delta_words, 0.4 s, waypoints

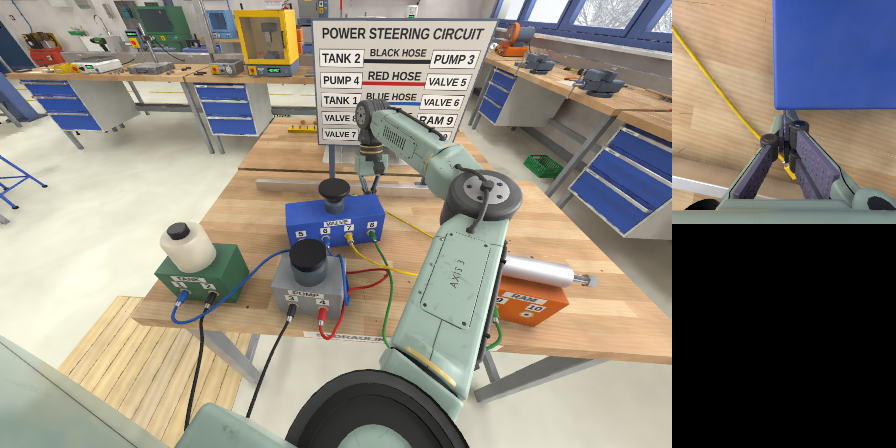R 104 437 553, 4 97 -23, -99 0 -17, 0. Base. Head 22 44. Camera 498, 0 70 72, 100 0 0

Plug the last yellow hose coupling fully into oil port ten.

R right 4 up 9 near 12 tipnear 1 cw 1 B500500500
